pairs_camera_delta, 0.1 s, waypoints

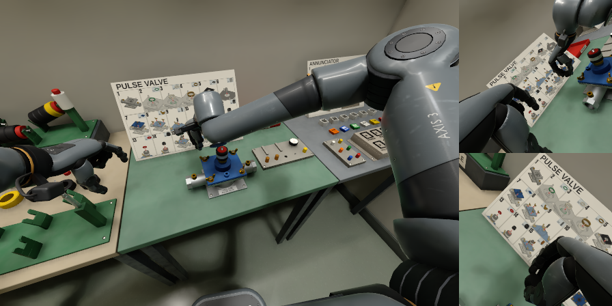R -119 -35 608, 0 70 71, -51 -62 60, 20, tips 17 27 123, 25 64 124, 6 65 125, -14 43 56. L -290 47 399, 3 56 83, -10 83 -55, 46, tips 17 -4 124, 27 -89 125, 6 -44 75, -13 -40 66. Base. Head -8 45. Camera 535, 0 -71 -71

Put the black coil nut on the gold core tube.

R: position x=+39 y=-17 z=-56 rotation rx=-0.1 ry=-8.6 rz=-8.5 grip=-15 thumb thumb_x=+1 thumb_y=+11 thumb_z=-3 index index_x=+0 index_y=-5 index_z=-1 middle middle_x=+0 middle_y=-6 middle_z=-2 ring ring_x=+0 ring_y=+0 ring_z=+0 | L: position x=+0 y=+0 z=+0 rotation rx=+0.0 ry=+0.2 rz=+0.0 grip=+1 thumb thumb_x=+0 thumb_y=+0 thumb_z=+0 index index_x=+0 index_y=+0 index_z=+0 middle middle_x=+0 middle_y=+0 middle_z=+0 ring ring_x=+0 ring_y=+0 ring_z=+0 | base forward=+0 left=+0 turn_left=+0.0 | head pan=-0.9 tilt=+0.0
